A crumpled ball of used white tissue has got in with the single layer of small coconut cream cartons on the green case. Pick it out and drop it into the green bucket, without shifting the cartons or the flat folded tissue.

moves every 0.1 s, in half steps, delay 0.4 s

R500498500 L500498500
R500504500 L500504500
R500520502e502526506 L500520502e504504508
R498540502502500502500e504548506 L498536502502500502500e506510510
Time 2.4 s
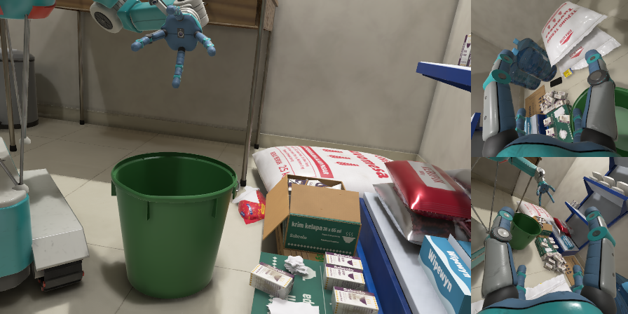C517 R395501336567509574572519433126t500427623i572500623m500572623r428500623e298504334 L471506436497537407400504505126t500573623i573500623m500427623r427500623e414489527

R498552502e502556506 L498548500e504520506
R500546500e502550502 L500546500e500524500
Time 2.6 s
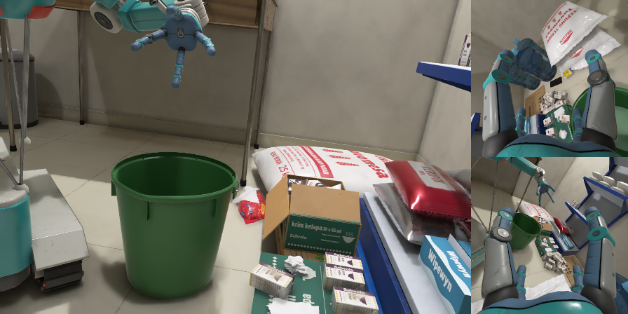C517 R395501336567509574572519433126t500427623i572500623m500572623r428500623e298504334 L471507436497537407400504505126t500573623i573500623m500427623r427500623e414489527

R500540500e502548500 L500542502e500526500
R500532500e500546496 L500534500e498524500
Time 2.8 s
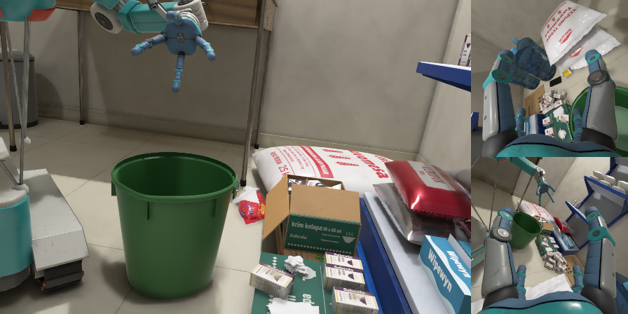C517 R395505336567509574572519433126t500427623i572500623m500572623r428500623e298506334 L471510436497537407400504505126t500573623i573500623m500427623r427500623e414490528

R500518500498500498500e498542492 L500522500498500498500e500522500
Re500524492
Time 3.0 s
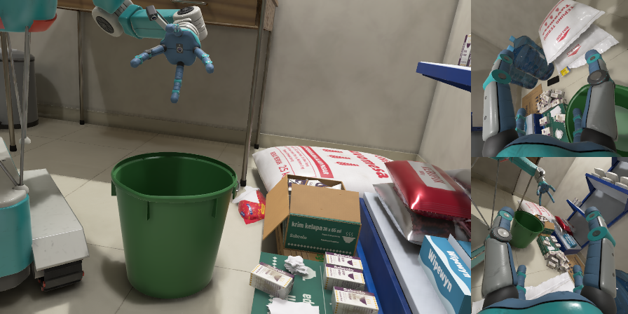C517 R395511336567509574571520433126t500427623i572500623m500572623r428500623e298513335 L471516436497538407400503505126t500573623i573500623m500427623r427500623e415492529

R500494500 L500496500
hold
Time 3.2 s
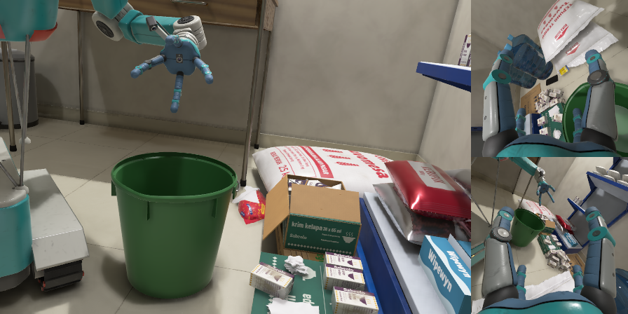C517 R395515336567509574571520433126t500427623i572500623m500572623r428500623e299518335 L471520436496538407400503505126t500573623i573500623m500427623r427500623e415495528

hold
hold
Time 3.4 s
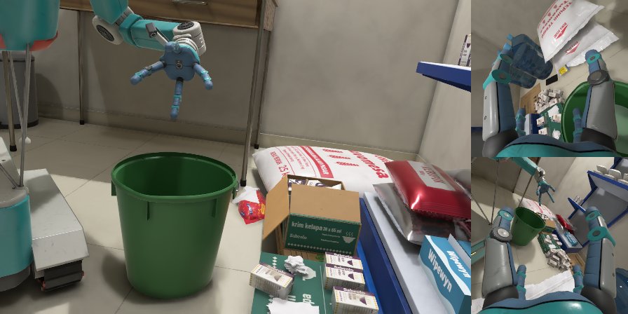C517 R395517336567509574572519433126t500427623i572500623m500572623r428500623e298523334 L471523436497537407400504505126t500573623i573500623m500427623r427500623e415497528

hold
hold
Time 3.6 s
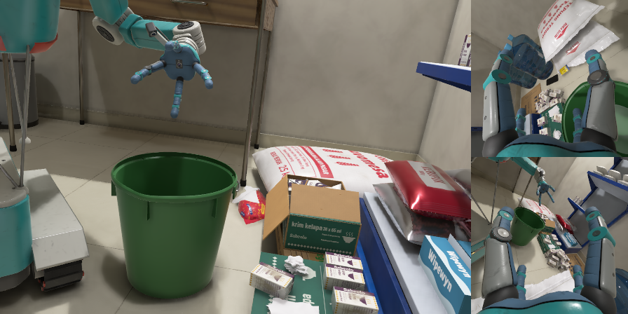C517 R395516336567509574572519433126t500427623i572500623m500572623r428500623e299523333 L471522436497537407400504505126t500573623i573500623m500427623r427500623e415497529

hold
hold
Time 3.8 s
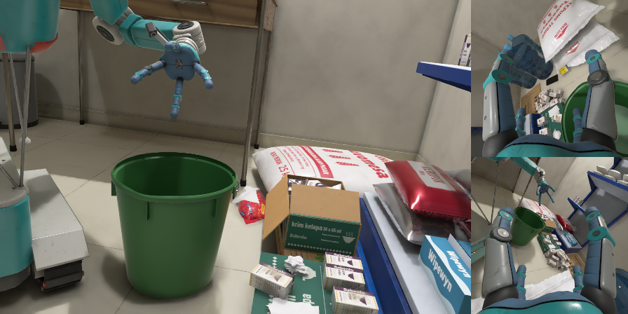C517 R395517336567509574572519433126t500427623i572500623m500572623r428500623e299523334 L471522436497537407400504505126t500573623i573500623m500427623r427500623e415497529

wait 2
Lt500497499m500501499r501500499
Lt500490503m500512503r512500503
Lt500486504m500516504r517500505
Lt500485503m500516504r517500504
Lm500513502r518500503
Lt500493500m500509500r518500501
